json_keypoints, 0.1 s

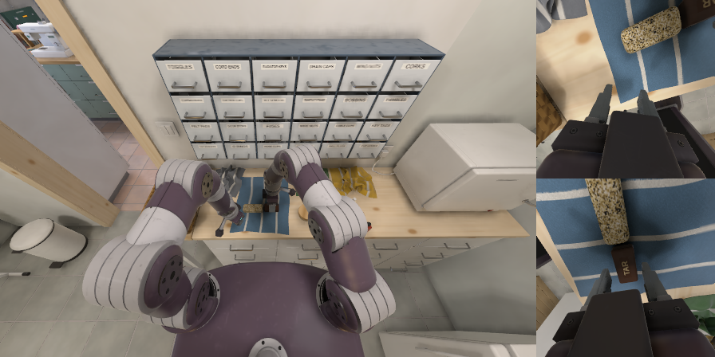R 472 -20 49, 0 0 -100, 100 0 0, 56. L 382 151 68, 22 0 -98, -51 -85 -11, 47. Base. Head 0 52. Camera 19 1 829, 62 0 -78, 0 -100 0
{"right": {"points": [472.1, -19.9, 169.0, 433.8, -19.9, 49.1, 509.5, -20.0, 48.8]}, "left": {"points": [356.2, 151.0, 185.5, 365.3, 122.3, 64.6, 399.6, 179.2, 72.2]}, "base": [0.0, 0.0, 0.000], "head": [-0.001, 0.899]}

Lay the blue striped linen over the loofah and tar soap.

{"right": {"points": [469.7, -20.8, 175.5, 431.2, -20.9, 55.8, 506.8, -21.0, 55.3]}, "left": {"points": [358.4, 151.7, 184.7, 359.2, 124.9, 63.1, 399.6, 177.7, 70.1]}, "head": [0.002, 0.899]}
